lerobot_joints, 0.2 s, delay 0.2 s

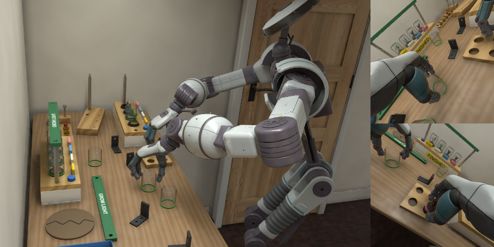R joints 79 30 -73 123 35 -82 54, 578 82 923, -1 1 -100, 87 50 0, 40, tips 21 27 153, 33 88 155, 9 88 155. L joints 123 82 -122 130 43 -49 61, 570 352 919, 0 0 -100, -99 10 0, 62, tips 21 -17 153, 33 -99 154, 9 -99 154. Torso joints 482. Base. Camera 327 1684 1732, 8 -92 -39, -99 -13 9
{"right_j1.pos": 78.5, "right_j2.pos": 30.4, "right_j3.pos": -72.9, "right_j4.pos": 123.3, "right_j5.pos": 34.6, "right_j6.pos": -81.6, "right_j7.pos": 53.8, "right_grip.pos": 34, "right_thumb_x.pos": 21.4, "right_thumb_y.pos": 27.0, "right_thumb_z.pos": 153.0, "right_index_x.pos": 33.4, "right_index_y.pos": 87.5, "right_index_z.pos": 154.6, "right_middle_x.pos": 9.1, "right_middle_y.pos": 88.0, "right_middle_z.pos": 154.6, "left_j1.pos": 122.9, "left_j2.pos": 81.6, "left_j3.pos": -122.4, "left_j4.pos": 129.6, "left_j5.pos": 42.8, "left_j6.pos": -48.9, "left_j7.pos": 61.1, "left_grip.pos": 52, "left_thumb_x.pos": 21.4, "left_thumb_y.pos": -16.9, "left_thumb_z.pos": 153.3, "left_index_x.pos": 33.3, "left_index_y.pos": -98.8, "left_index_z.pos": 154.3, "left_middle_x.pos": 9.1, "left_middle_y.pos": -99.2, "left_middle_z.pos": 154.4, "t1.pos": 481.6, "forward.pos": 0.0, "left.pos": 0.0, "turn_left.pos": 0.0}

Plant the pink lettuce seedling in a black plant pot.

{"right_j1.pos": 78.2, "right_j2.pos": 30.5, "right_j3.pos": -73.1, "right_j4.pos": 123.1, "right_j5.pos": 34.2, "right_j6.pos": -81.2, "right_j7.pos": 53.8, "right_grip.pos": 26, "right_thumb_x.pos": 21.5, "right_thumb_y.pos": 32.0, "right_thumb_z.pos": 153.0, "right_index_x.pos": 33.4, "right_index_y.pos": 83.2, "right_index_z.pos": 154.6, "right_middle_x.pos": 9.1, "right_middle_y.pos": 83.7, "right_middle_z.pos": 154.6, "left_j1.pos": 122.5, "left_j2.pos": 81.4, "left_j3.pos": -122.4, "left_j4.pos": 129.5, "left_j5.pos": 42.2, "left_j6.pos": -48.6, "left_j7.pos": 61.6, "left_grip.pos": 32, "left_thumb_x.pos": 21.8, "left_thumb_y.pos": -27.1, "left_thumb_z.pos": 152.9, "left_index_x.pos": 33.5, "left_index_y.pos": -92.3, "left_index_z.pos": 154.5, "left_middle_x.pos": 9.1, "left_middle_y.pos": -93.2, "left_middle_z.pos": 153.4, "t1.pos": 481.7, "forward.pos": 0.0, "left.pos": -0.2, "turn_left.pos": 0.0}
